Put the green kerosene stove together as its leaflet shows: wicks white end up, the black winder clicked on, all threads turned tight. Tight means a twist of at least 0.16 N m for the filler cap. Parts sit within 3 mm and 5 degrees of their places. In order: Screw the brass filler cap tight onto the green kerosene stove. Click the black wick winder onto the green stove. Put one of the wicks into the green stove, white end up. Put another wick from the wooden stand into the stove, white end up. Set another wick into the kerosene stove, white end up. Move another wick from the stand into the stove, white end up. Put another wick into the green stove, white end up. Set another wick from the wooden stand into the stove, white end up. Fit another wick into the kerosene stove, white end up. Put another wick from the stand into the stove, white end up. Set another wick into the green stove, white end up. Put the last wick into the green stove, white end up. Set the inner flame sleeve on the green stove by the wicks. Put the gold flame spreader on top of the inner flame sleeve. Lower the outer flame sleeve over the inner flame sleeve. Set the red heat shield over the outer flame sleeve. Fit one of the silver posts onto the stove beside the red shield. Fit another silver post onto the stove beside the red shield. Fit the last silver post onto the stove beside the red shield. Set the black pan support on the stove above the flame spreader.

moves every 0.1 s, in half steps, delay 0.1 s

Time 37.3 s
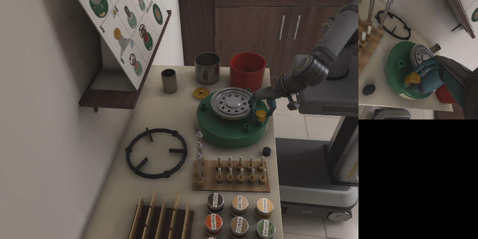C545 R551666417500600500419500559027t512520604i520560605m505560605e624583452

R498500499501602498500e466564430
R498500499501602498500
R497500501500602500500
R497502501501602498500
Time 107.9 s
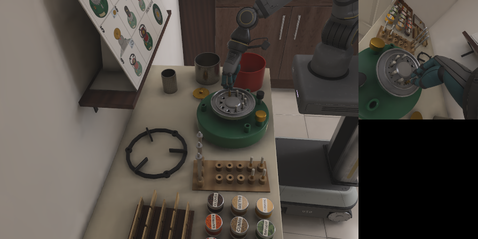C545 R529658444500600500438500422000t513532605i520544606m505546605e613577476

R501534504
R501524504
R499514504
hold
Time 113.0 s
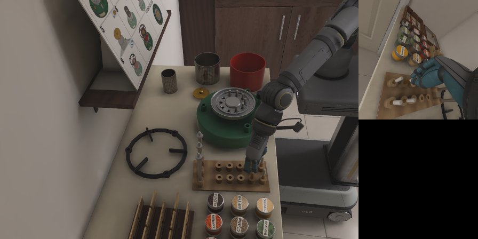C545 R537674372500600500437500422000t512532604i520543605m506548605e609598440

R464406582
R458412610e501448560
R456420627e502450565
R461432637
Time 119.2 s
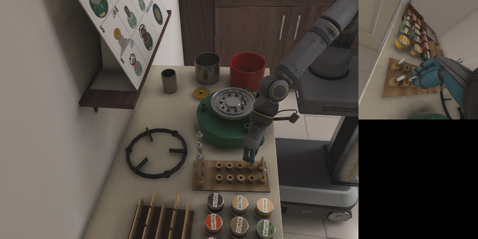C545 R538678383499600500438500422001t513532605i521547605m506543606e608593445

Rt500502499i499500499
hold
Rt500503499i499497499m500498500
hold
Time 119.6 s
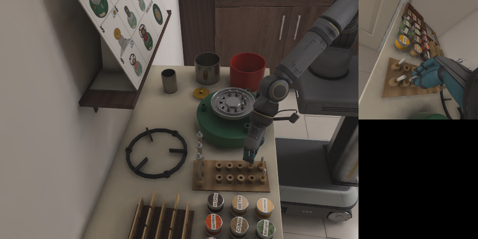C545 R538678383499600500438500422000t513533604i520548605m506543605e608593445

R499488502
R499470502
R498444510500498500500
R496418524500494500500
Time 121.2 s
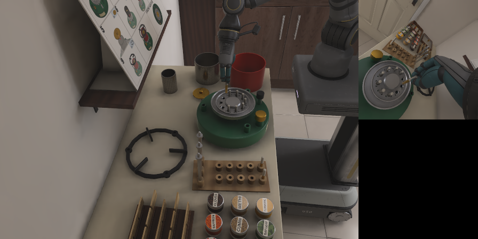C545 R524645438500600500465499406000t513532604i520548605m506542605e607580472

R494538521
R499522508
hold
hold
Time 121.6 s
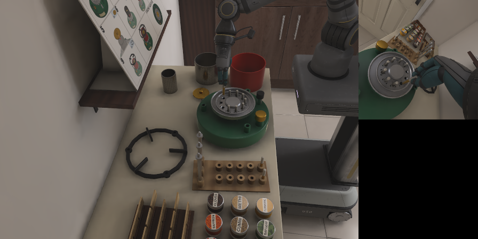C545 R523651442500600499468499405000t513532604i520548605m506542605e603581471

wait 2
R499506497
R498516495
R499522496
R499526497
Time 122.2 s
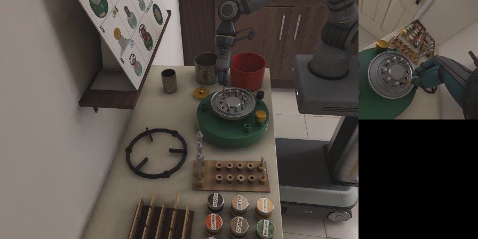C545 R523652441500600500468499405000t513532604i520548605m506542605e603581471

R499532502
R499540504
R500544506
R501540504
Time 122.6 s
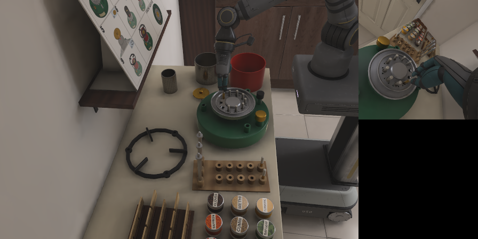C545 R523657441500600500468499405000t513532604i520548605m506542605e602582470

R501532504
R501524504
hold
hold
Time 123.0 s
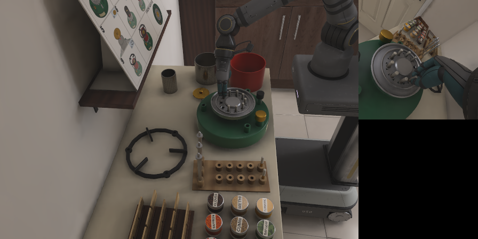C545 R523663441500600500468499405000t513532604i520548605m506542605e600584469

hold
Ri500498500
R500496500t500501500i500499500
R500488500t500499500i500501500m500501500
R500476500t500499500m500502500
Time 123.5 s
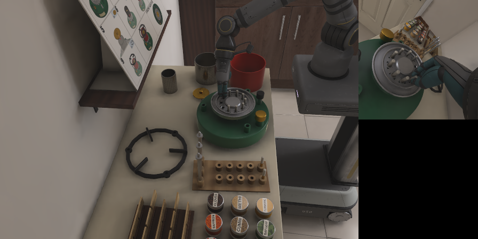C545 R523664442500600500468499405000t513532604i520548606m506542605e599584469

R500466500t500498500i500502500m500503500
R503462492t500497500i500503500m500503500
R512464462t500494500i500506500m500508500
R523470425t500490500i500510500m500514500
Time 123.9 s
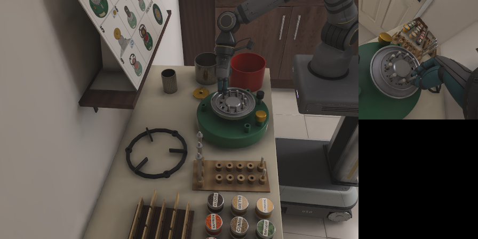C545 R523659441499600499468499405004t512530604i520550605m506544605e601583470

R535480387t500492500i500507500e529496474
R544492363i500503500
R547500347
R549508343500500500500
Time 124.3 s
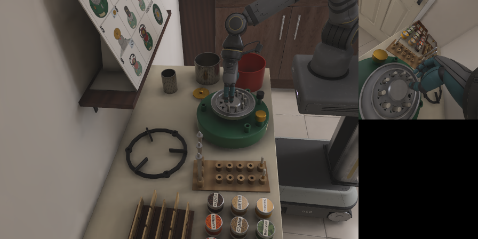C545 R528656425500600500468500405024t512521604i520558605m506557605e605582467

R549514341
R551520342500500500500
R551528344e507536428
R549536350500500500500
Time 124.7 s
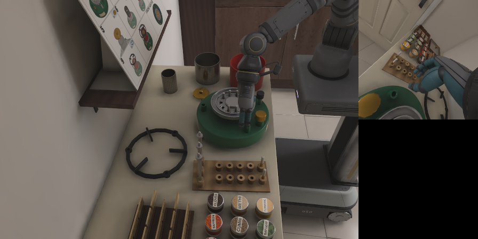C545 R536658399500600501468501405024t512521604i520558605m506558605e607584458

R542546368
R535554393
R523552432
R512544462
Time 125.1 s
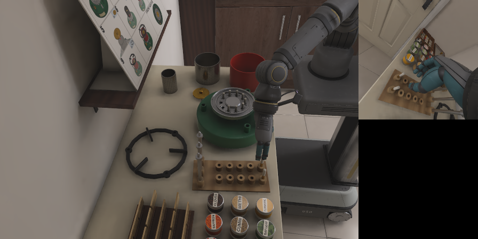C545 R544665376500600501468501405024t512521604i520558605m506558605e608592447

R503528486
hold
hold
hold
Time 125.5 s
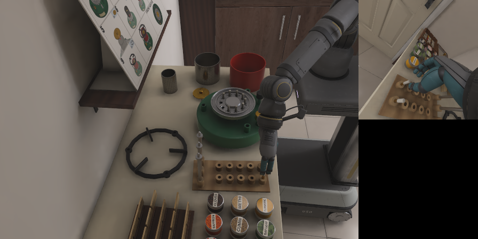C545 R545671371500600501468501405024t512521604i520558605m506558605e607595443

hold
R499514504t500503500i500497500m500497500
R499530504498502499500t500506500i500495500m500495500
R499540504i500495500m500495500
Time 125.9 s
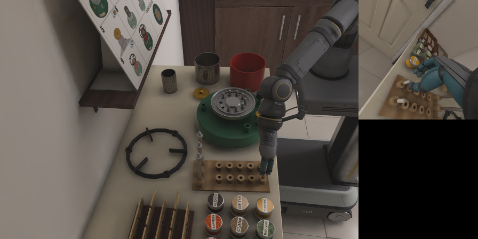C545 R545672371500600501468501405022t512522604i520556605m506557605e607595443

R499536504t500505500i500494500m500495500
Rt500504500i500494500m500495500
R501510503t500504500i500494500m500495500
Rt500504500i500494500m500495500
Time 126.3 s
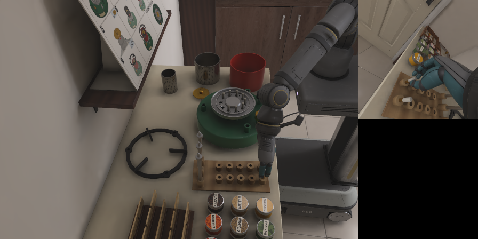C545 R545677371500600500467500406009t513528605i520549606m506550605e605597443

Rt500505500i500494500m500495500
Rt500505500i500495500m500494500
Rt500501499i499497499m500499499
Rt500503499m499499499
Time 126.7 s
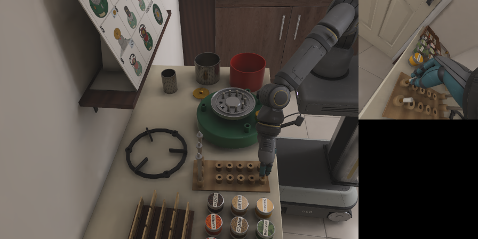C545 R545678371500600500467500406001t513531605i521544606m506545606e605597443

hold
Ri500501500
Ri501502500m500499499
hold
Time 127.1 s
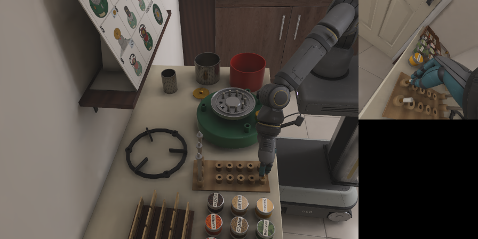C545 R545678371500600500467500406000t512531605i519541605m505546605e605597443

hold
R499480502
R498458506
R493426519500502500500
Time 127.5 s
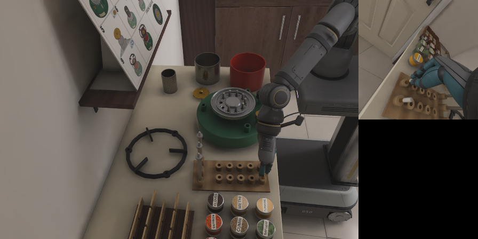C545 R545676371500600500467500406000t512531605i520541605m505546605e605597443

R484406539500506500500e525464526
R471394573500514500500
R458394604500518500500
R449402628500522500500
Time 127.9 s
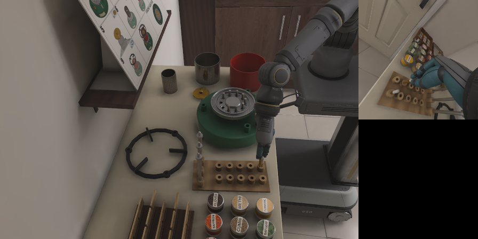C545 R542661378500600500463500407000t512531605i520541605m505546605e609591447

R443412643500524500500
R441424651501526498500
R439436655501526498500
R439452656503526499500
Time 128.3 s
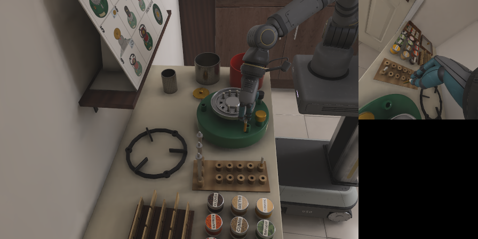C545 R533647401500600499451499413000t512531605i520541605m505546605e611583459

R441472651502524501500e498486540
R451504629502518501500
R462534599500514500500
R475548561500510500500
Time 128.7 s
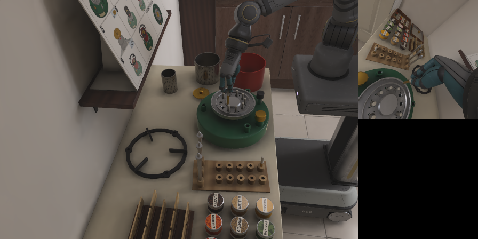C545 R524643424500600500440500420000t512531605i520541605m505546605e611580467

R486546533
R495530513
hold
R499504502
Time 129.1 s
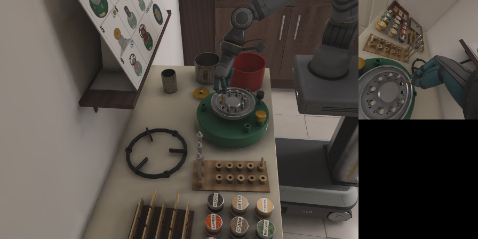C545 R522650430500600500437500422000t512531605i520541605m505546605e609580467

hold
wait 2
R501508503
R501518503
R501524503
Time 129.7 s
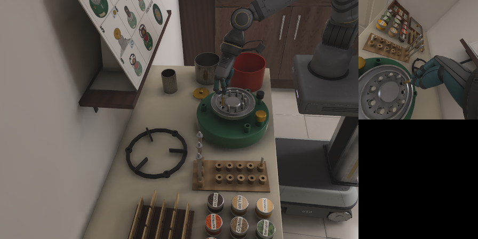C545 R522651430500600500437500422000t512531605i520541605m505546605e609580467

R499526502
R499532502
R500540500
R500544500
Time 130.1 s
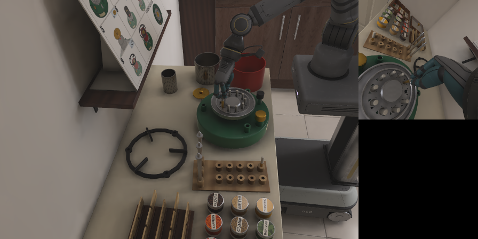C545 R522656430500600500437500422000t512531605i520541605m505546605e608581466

R500540500
R500532500
R499524502
R500514500
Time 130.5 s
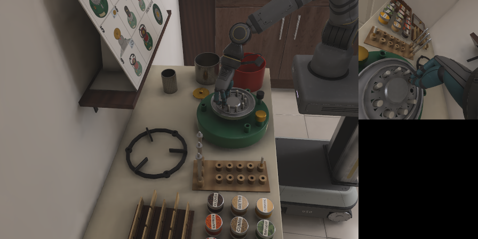C545 R522663430500600500437500422000t512531605i520541605m505546605e606582465

hold
hold
hold
R499498502t501501500i500501501m500499500
R499496502t499500500i500501500m500500501
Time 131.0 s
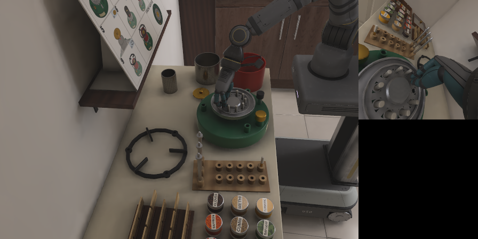C545 R522664429500600500437500422000t512531605i520541605m505546605e605583465

R499488502t500499500i500501500m500501500
R499478502t500498500i500502501m500502500
R499468502t500497500i500502501m500503500
R504462495t500497500i500503501m500503500
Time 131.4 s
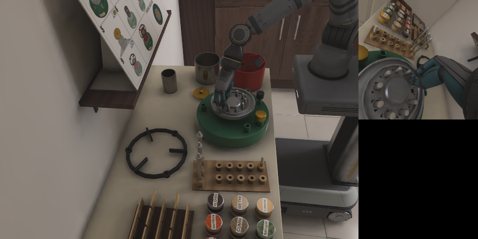C545 R522663429500600500437500422002t512530605i520542605m505547605e606582465

R514464473t500492500i500512501m500508500
R528468446t501491500i500514500m500510500
R546480410t501494500i500513500m500507500e532496477
R560492383i500507498
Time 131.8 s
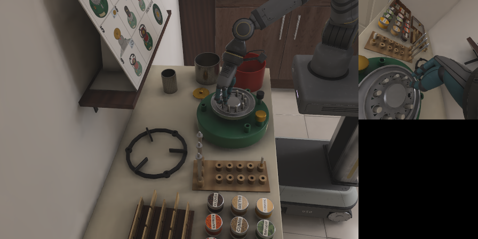C545 R524657426500600500437500422017t512523605i520551608m505555605e608581466

R568506365501500498500
R572516362i500501499
R571530364
R566540371
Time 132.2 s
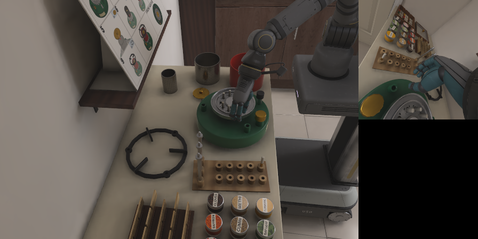C545 R534657405500600500437501422025t513520605i520558606m505558605e614582459

R558552389
R544558414
R527556448
R516544474
